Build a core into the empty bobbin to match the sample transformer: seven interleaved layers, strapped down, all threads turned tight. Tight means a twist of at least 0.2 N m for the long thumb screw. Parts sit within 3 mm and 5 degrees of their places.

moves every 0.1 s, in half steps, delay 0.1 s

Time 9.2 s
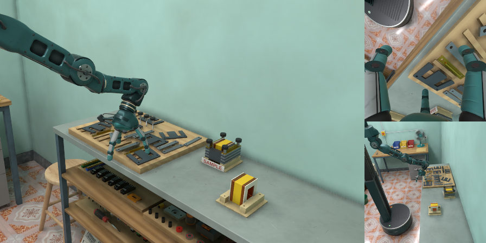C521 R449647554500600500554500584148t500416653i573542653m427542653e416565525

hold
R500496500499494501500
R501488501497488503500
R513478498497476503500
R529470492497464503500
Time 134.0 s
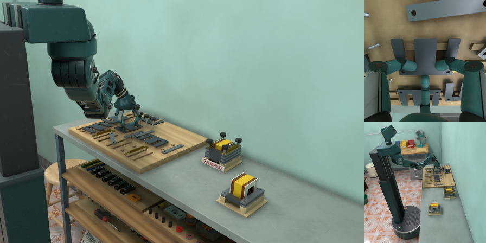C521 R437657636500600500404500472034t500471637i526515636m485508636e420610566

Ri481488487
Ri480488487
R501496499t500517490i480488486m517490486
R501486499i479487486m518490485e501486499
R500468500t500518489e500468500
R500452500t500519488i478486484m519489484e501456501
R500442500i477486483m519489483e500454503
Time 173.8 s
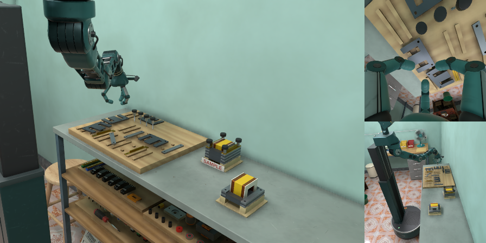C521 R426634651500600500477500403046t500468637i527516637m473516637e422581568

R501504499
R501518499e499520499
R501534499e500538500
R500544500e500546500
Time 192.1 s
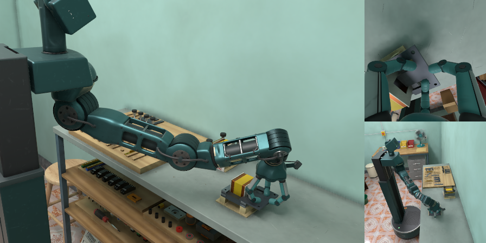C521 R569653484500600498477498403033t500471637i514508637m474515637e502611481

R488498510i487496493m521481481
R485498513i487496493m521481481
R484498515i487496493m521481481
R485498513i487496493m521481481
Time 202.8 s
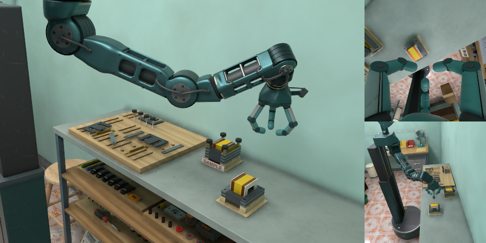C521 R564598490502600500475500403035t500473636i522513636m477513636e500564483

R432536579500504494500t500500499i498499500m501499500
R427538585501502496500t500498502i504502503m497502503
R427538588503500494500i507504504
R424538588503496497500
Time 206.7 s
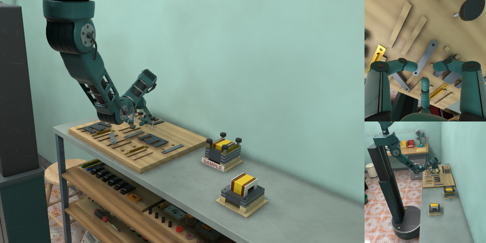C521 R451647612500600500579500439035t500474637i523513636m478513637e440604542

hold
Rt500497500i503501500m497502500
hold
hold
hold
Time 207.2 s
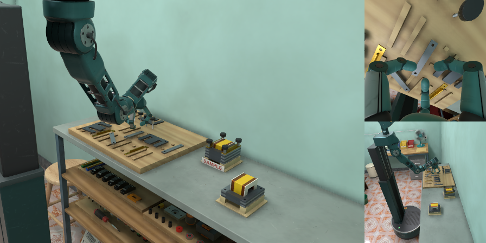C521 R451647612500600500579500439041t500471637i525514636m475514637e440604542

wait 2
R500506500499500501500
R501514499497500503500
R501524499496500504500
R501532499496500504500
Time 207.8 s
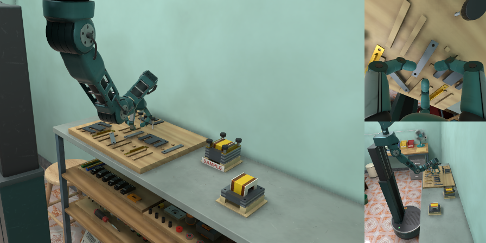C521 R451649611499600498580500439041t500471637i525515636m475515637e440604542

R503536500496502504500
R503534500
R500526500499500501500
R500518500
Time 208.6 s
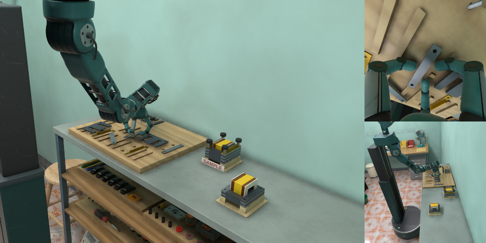C521 R452659611496600495579500439041t500471637i525515636m475515637e441603543

hold
Rt500507500i496498500m505497500
hold
Ri496498500
Rt500498500i496497500m505497500
Ri496498500m505497500
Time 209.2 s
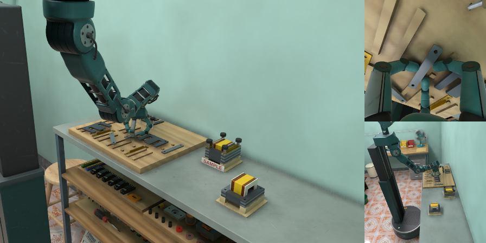C521 R452659611496600495579500439031t500477637i522513636m479512637e441603543

Ri496498500
Ri496497500m505497500
Ri496497500m505497500
Ri496497500m505497500
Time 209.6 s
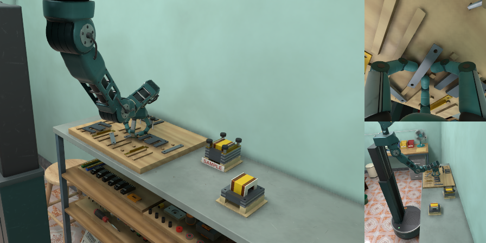C521 R452659611496600495579500439026t500474637i518510637m484509637e441603543

Ri496497500m505497499
Ri496497500m500500499
Ri495497500
Ri495497500
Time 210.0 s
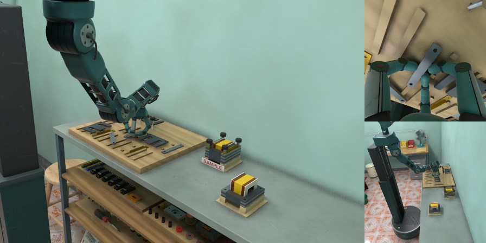C521 R452659611496600495579500439020t500474637i513507637m488507637e441603543

Ri495497499
Rt500501499i495497499
Ri494497499
Rt500504499i497498499
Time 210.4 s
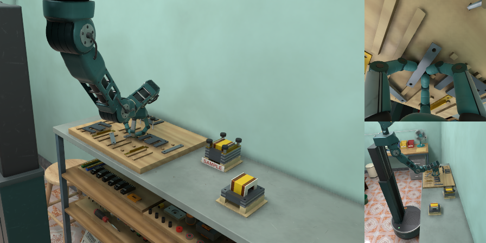C521 R452659611496600495579500439018t500473637i509505637m487508636e441603543

Rt500511495i491495492m508495494
Rt500517491i484491484m516491487
Rt500521487i479488477m520488482
Ri481489479m517490484
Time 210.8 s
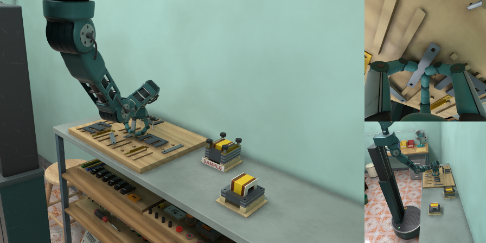C521 R452659611496600495579500439012t500474637i506504636m490506634e441603543

Rt500520488i483490481m516491486
Ri484491485
Rt500519486
hold
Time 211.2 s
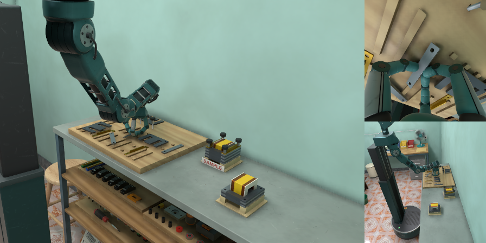C521 R452658611496600496579500439008t500476638i503502633m492505632e441603543

R501502499
R501496499
R503484497
R507470498500496500500
R521466498504486498500
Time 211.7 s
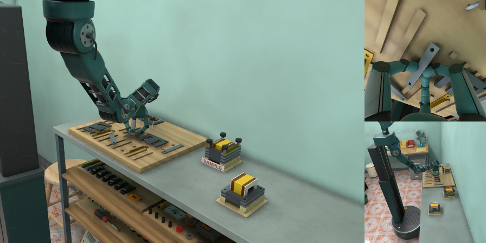C521 R452657611496600495579500439007t500477639i503502633m492505632e441603543

R544468497510474498500
R569472496514460494500
R595478498518450489500
R612480500521444484500
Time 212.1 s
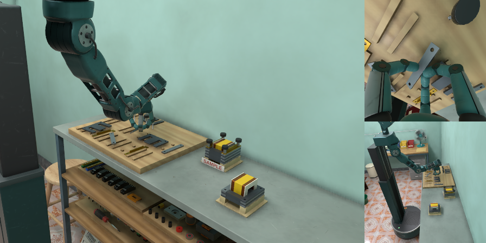C521 R461650611499600502589502454007t500477639i503502633m492505632e446600544

R620478500519444480500
R620472500515448475500
R620468500513452474500
R619466496509454473500
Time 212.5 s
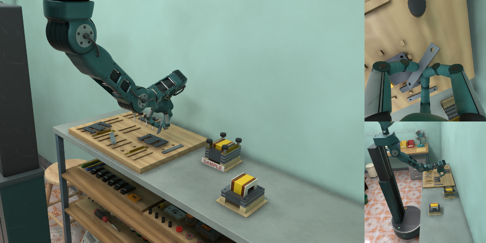C521 R486646611509598517599492492007t500477639i503502633m492505632e458592547

R618464487505456472500
R617464477500458470500
R614464469498458470500
R609466456492458471500
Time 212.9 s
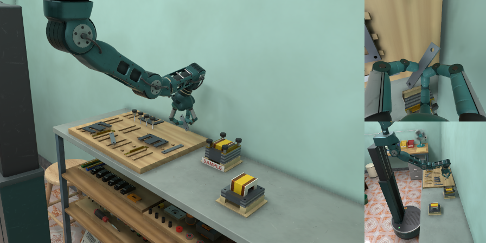C521 R512638609522594526593472524007t500477639i503502633m492505632e470580550

R604468444488458472500
R595472430482458475500
R588476418477456478500
R576482407474456484500
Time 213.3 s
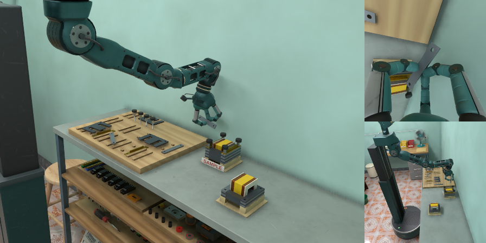C521 R534632597531591527574459553007t500477639i503502633m492505632e479571547

R567486399470456488500
R554494392467454494500
R544498385466452501500
R534506381468450508500
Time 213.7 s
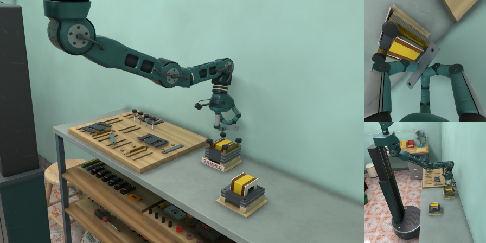C521 R549629575531593519547468582007t500477639i503502633m492505632e485569542

R528510379469448512500
R523516379472446515500
R516518381475444518500
R510520381481442518500
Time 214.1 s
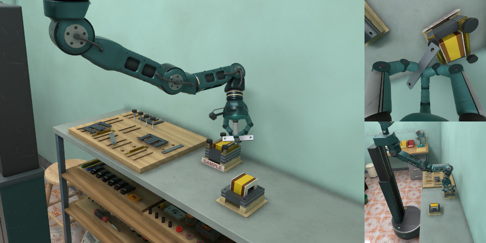C521 R555631549517598507514490599007t500477639i503502633m492505632e489572532

R504518384486440517500
R497518385489438515500
R490516387493436510500
R483512394497438506500
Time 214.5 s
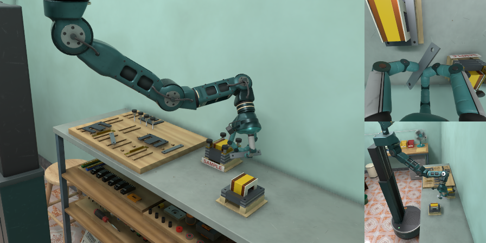C521 R556635524503600501470500596007t500477639i503502633m492505632e487583519

R478508406499442501500
R480506427500452500500
R486504451500466500500
R492502473499480499500
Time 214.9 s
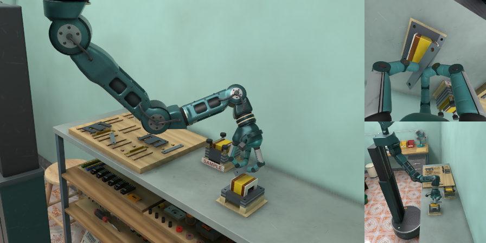C521 R553637504500600501434500575007t500477639i503502633m492505632e478596507

R495502490
hold
hold
hold
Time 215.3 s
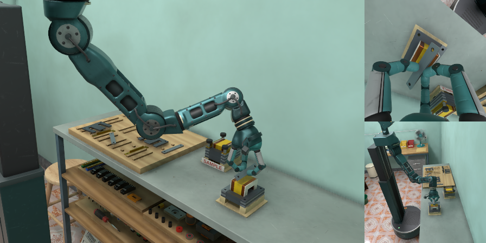C521 R552637501500600500428500569007t500477639i503502633m492505632e476599504

hold
R500498500
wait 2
R500504503
R500510503
R502516504500498500500
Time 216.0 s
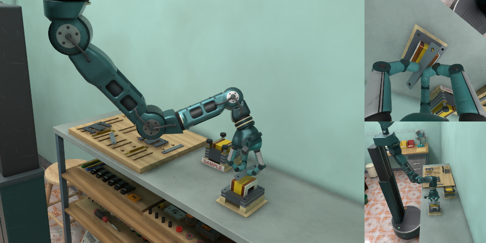C521 R552638501500600500428500569007t500477639i503502633m492505632e476599505

R503520506
R503522506
R503518503
R501512501
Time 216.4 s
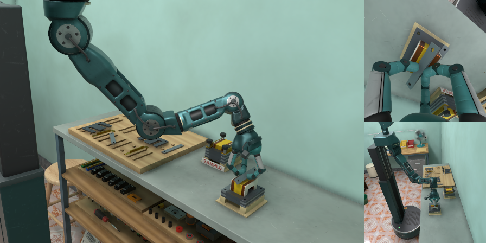C521 R552642502500600500427500569007t500477639i503502633m492505632e475599505

hold
R499508501
hold
hold
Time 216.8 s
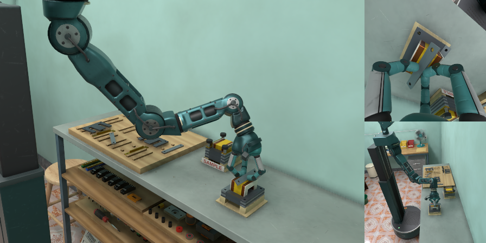C521 R552643502501600500427501569007t500477638i503502633m492505632e475599505

Rt500517487i487493487m513492489
Rt500509492i500500496m503498497
Rt500500497i514508503m490506503
Rt500496498i520511504m485509504
Ri521512505m485509505
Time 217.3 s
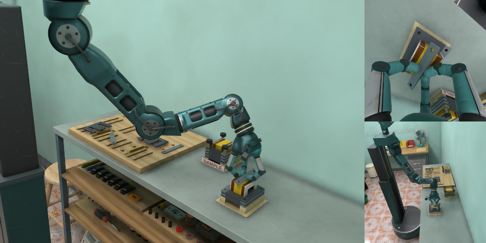C521 R552643502501600500427501569014t500477636i509505633m489507632e475599505

R500502500501500501500t500495501i515508503m489507503
Rt500498500i506503501m496502501
Rt500500501
Rt500501500
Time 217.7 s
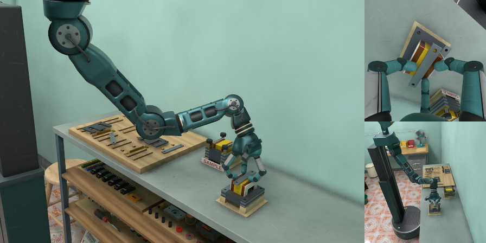C521 R552644502500600500427500569039t500472636i525514636m476514636e475599505

Ri500500501m501500500
hold
Ri499500501
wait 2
R500500500i499499501
R500496500
R501490499
R503482497
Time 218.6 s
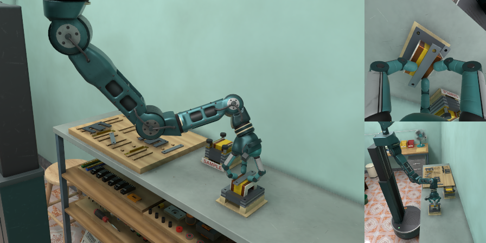C521 R552643502500600500427500569037t500473636i524514637m477514636e475599505

R511472488i500500499
R519466477
R527464468
R530468465
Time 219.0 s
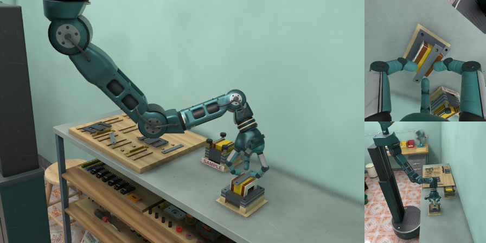C521 R554638499500600500427500569037t500473636i523513637m477514636e478597504

R526474469
R519484477
R508492488
R501496496
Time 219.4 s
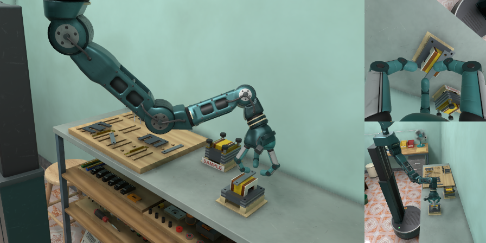C521 R560633493500600500427500568037t500473636i523513636m477514636e483592501

hold
R500500500
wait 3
Rt500494500i505503500m495503500
Rt500491506i510506508m491505508
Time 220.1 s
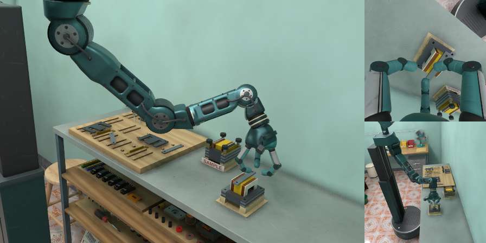C521 R560632492500600500427500569037t500473636i523513636m477514636e484592501

Rt500486514i514508515m488507514
Rt500485514i512507512m485508514
Rt500483509i515509508m484509509
Rt500482503i515509503m484509503
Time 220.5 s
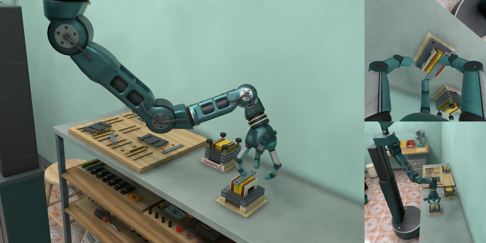C521 R560632492500600500427500569067t500458649i537521649m464521649e484592501

Rt500481501i517510502m484509501
Rt500481500i516509501m484509500
Rt500483500i516509500m484509500
Rt500480500i516509500m484509500
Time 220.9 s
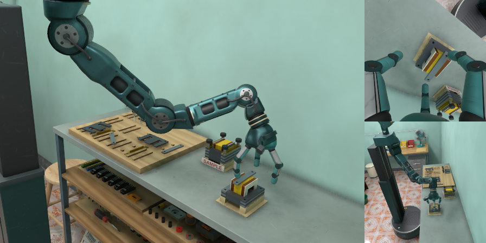C521 R560632492500600500427500569112t500435653i556532653m444532653e484592501

Rt500487500i512507500m488507500
Rt500493500
Rt500497500i502501500
Rt500499500
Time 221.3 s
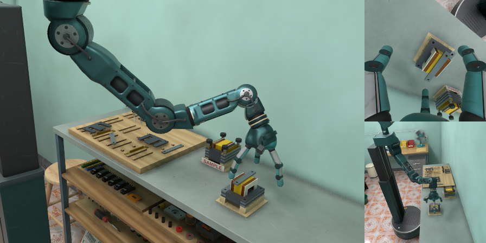C521 R560632492500600500427500569148t500417653i573542653m427542652e484592501

hold
hold
R500506503
R500514506
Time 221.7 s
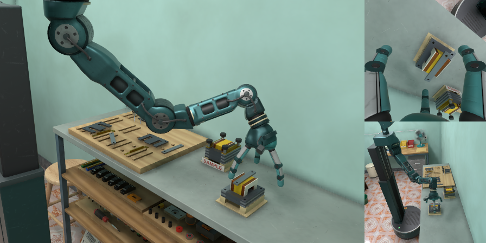C521 R560632492500600500427500569148t500416653i573542653m427542653e484592501

R502524510499498499500
R502530510499496499500
R500528508
R500524506501498499500
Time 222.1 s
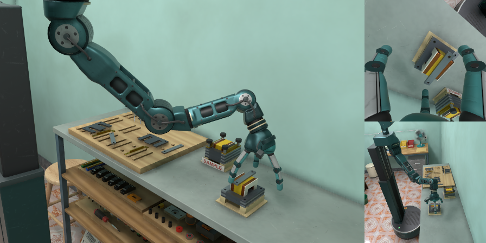C521 R560637494500600500426501567148t500416653i573542653m427542653e483593502

R500518503
R500512500
hold
hold
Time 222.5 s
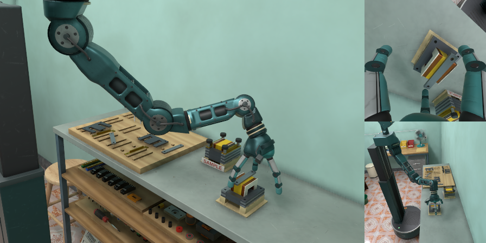C521 R560641495501600500426501567148t500416653i573542653m427542653e482594502

hold
Ri499499499m502499499
hold
Ri498499500m503498500
Ri496498500m505497500
Ri495497501m506497501
Ri495497500m506497500
Ri495497500m505497500
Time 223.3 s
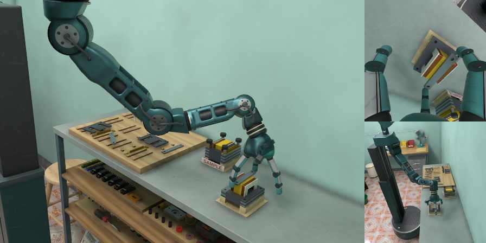C521 R560641495501600500426501567143t500416653i568539653m433538653e482594502

Ri495497500
Ri495497500m504498500
Ri494497500m505497500
Ri494496500m507496501
Ri492496500m509495501
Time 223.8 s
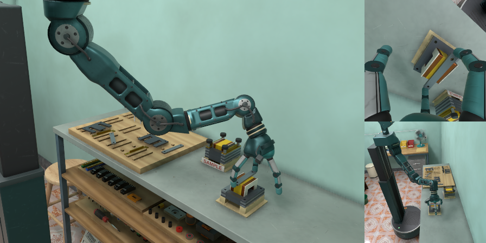C521 R560641495501600500426501567137t500416653i564537652m437537652e482594502

Ri490494501m510494502
R500496500i489494502m512493502
R501494499
R505490494
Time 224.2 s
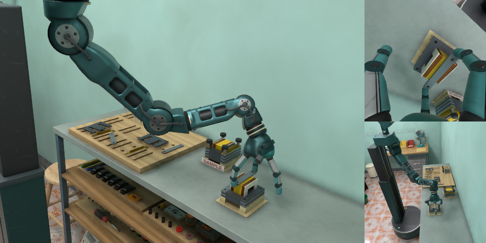C521 R560641495501600500426501567136t500416653i563536651m437536652e482594502

R509488487
R516488477499502501500
R522490471
R524492471501504501500
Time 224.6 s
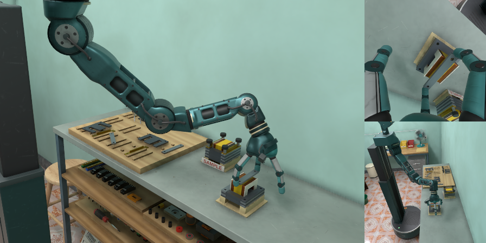C521 R563639492501600500426501567136t500416653i563537651m438536652e484591500

R522494474
R515496478500502500500
R508498488
R504496496
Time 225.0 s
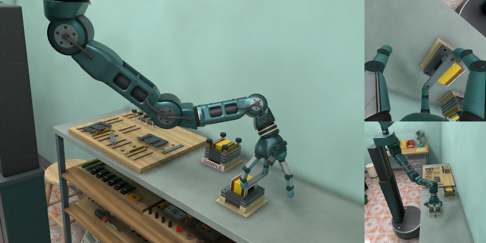C521 R567638486500600500427500569136t500416653i563537651m438536652e488586498

R501498499
hold
hold
hold
hold
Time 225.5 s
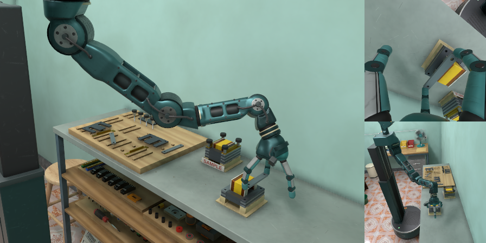C521 R568638486500600500427500569136t500416653i563537651m438536652e489586497

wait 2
R499502501
R499508501
R499518501
R499528501
R499536501
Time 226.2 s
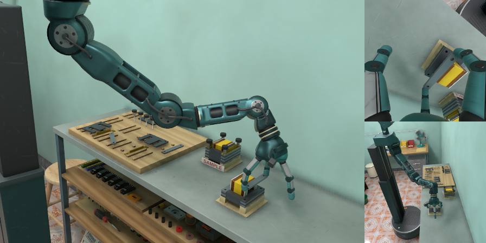C521 R567640486500600500427500569136t500416653i563537651m438536652e489586498

R497538503
R497530503
R497522503
R499514501
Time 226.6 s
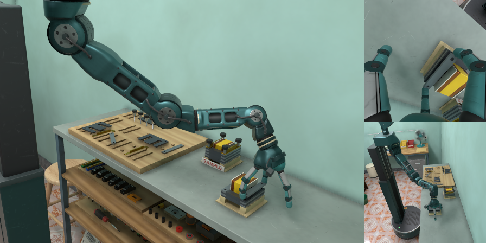C521 R567647486500600500427500569136t500416653i563537651m438536652e488587498

R497510500
hold
R500502500
R500500500
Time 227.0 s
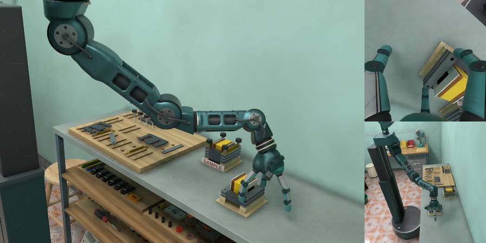C521 R567650486500600500427500569136t500416653i563537651m438536652e488587498

hold
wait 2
Ri502501502m498501502
Ri499499503m501500503
Ri497498503m503499503
